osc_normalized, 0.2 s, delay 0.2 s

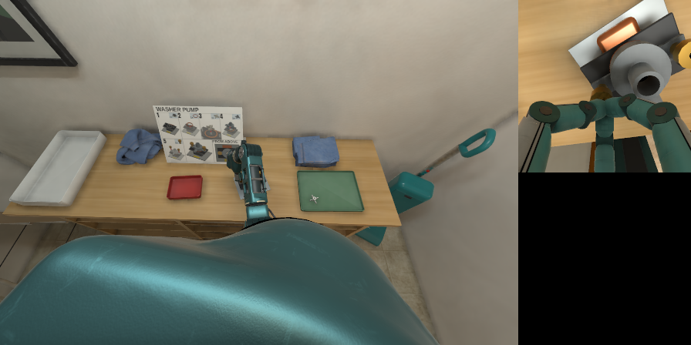R 445 280 123, -1 0 -100, -29 -96 0, 0, tips 0 -5 147, 6 3 148, -6 3 147. Base. Camera 92 28 885, 46 21 -87, 41 -91 0

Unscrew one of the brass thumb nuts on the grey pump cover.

[0.000, 0.001, -0.061, -0.002, -0.003, 0.072, 1.00, 0.000, -0.022, 0.019, 0.024, 0.014, 0.031, -0.027, 0.014, 0.028, 0.000, 0.000, 0.000]
